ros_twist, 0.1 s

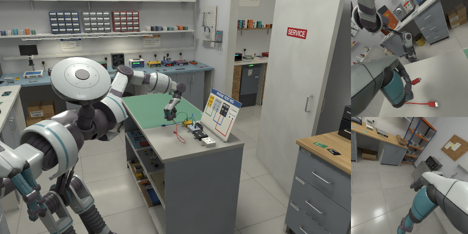R 387 -557 1402, 0 0 -100, 100 0 0, 119, tips 21 -14 152, 30 130 154, 6 130 155. L 152 845 1024, 15 -3 -99, 25 97 1, 0, tips 23 -47 134, 28 -64 136, 9 -56 79. Base. Camera 936 -882 1825, -37 85 -38, 92 40 0

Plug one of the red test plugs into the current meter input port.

right_twist: {linear: {x: 0.000, y: 0.000, z: 0.000}, angular: {x: 0.00, y: 0.00, z: 0.00}}
right_gripper: {position: 0.119}
right_thumb: {thumb_x: 0.000, thumb_y: 0.000, thumb_z: 0.000}
right_index: {index_x: 0.000, index_y: 0.000, index_z: 0.000}
right_middle: {middle_x: 0.000, middle_y: 0.000, middle_z: 0.000}
left_twist: {linear: {x: 0.063, y: 0.017, z: 0.046}, angular: {x: -0.01, y: -0.47, z: 0.92}}
left_gripper: {position: 0.000}
left_thumb: {thumb_x: 0.000, thumb_y: 0.000, thumb_z: 0.000}
left_index: {index_x: 0.000, index_y: 0.000, index_z: 0.000}
left_middle: {middle_x: 0.000, middle_y: 0.000, middle_z: 0.000}
cmd_vel: {linear: {x: 0.000, y: 0.000}, angular: {z: 0.00}}
